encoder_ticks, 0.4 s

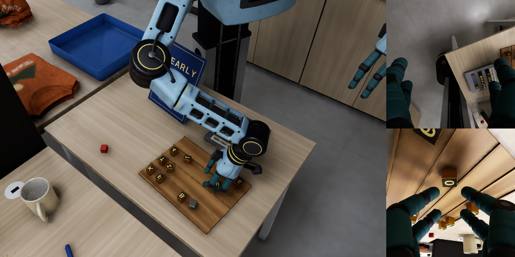R joints 58 51 -89 90 -115 91 -101, 401 -341 60, -25 -33 -91, 81 -59 -1, 28, tips 19 -22 131, 19 22 131, -19 22 131, -19 -22 131. L joints 93 16 -78 77 -90 103 -29, 511 38 361, 0 0 -100, 0 -100 0, 112, tips 19 66 131, 19 -66 131, -19 -66 131, -19 66 131. Torso joints 746. Base. Camera 811 -626 836, -59 32 -75, 47 88 0
2708,2633,1036,3068,735,3081,904,28,19,-22,131,19,22,131,-19,22,131,-19,-22,131,3103,2229,1163,2924,1019,3222,1722,112,19,66,131,19,-66,131,-19,-66,131,-19,66,131,746,0,0,2048

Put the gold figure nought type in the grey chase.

2689,2614,1027,3039,720,3054,908,27,19,-20,131,19,19,131,-19,19,131,-19,-19,131,3103,2229,1163,2924,1019,3222,1722,112,19,66,131,19,-66,131,-19,-66,131,-19,66,131,746,0,0,2048
